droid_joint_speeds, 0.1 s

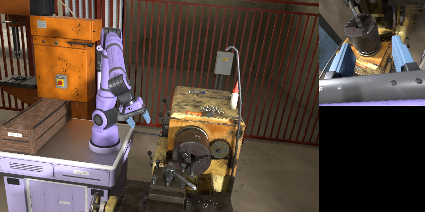R joints 24 3 -45 111 35 69 9, 496 -462 1321, 47 16 -87, -88 7 -47, 64. Camera 652 -1535 1810, -7 93 -35, 99 10 8

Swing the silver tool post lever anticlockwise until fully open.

[-0.09, 0.51, 0.15, -0.39, -0.23, -0.43, -0.52, 0.32]
